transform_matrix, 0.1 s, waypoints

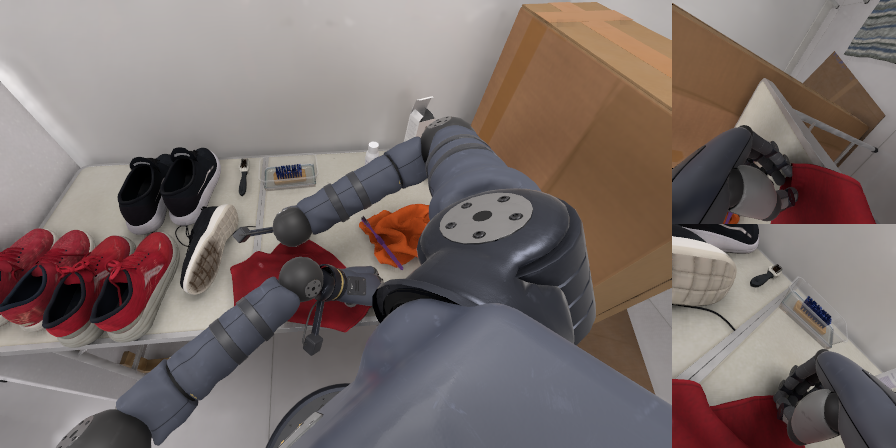R 456 -313 13, 1 -5 -100, 77 -64 4, 0, tips 16 50 117, 20 57 123, 4 55 122, -12 59 122, -28 61 109. L 218 -293 16, 15 -29 -95, 78 62 -7, 10, tips 14 -35 125, 21 -61 126, 4 -58 126, -12 -59 122, -27 -61 109. Camera 97 -56 629, 39 -46 -79, -76 -65 0
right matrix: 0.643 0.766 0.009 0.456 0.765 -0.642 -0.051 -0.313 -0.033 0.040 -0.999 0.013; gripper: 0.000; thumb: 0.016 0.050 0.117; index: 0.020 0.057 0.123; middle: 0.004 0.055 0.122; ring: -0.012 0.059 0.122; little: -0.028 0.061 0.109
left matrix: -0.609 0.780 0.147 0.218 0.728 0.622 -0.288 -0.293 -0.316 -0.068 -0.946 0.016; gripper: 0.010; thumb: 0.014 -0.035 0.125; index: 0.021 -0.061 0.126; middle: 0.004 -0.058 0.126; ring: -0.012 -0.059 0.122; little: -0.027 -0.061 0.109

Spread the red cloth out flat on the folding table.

right matrix: 0.636 0.772 0.006 0.455 0.771 -0.635 -0.052 -0.313 -0.036 0.037 -0.999 0.010; thumb: 0.015 0.038 0.124; index: 0.021 0.058 0.125; middle: 0.004 0.056 0.125; ring: -0.012 0.054 0.122; little: -0.027 0.056 0.109
left matrix: -0.615 0.774 0.149 0.219 0.725 0.630 -0.280 -0.292 -0.311 -0.064 -0.948 0.010; gripper: 0.000; thumb: 0.015 -0.042 0.125; index: 0.021 -0.055 0.126; middle: 0.004 -0.053 0.126; ring: -0.012 -0.054 0.122; little: -0.027 -0.056 0.109
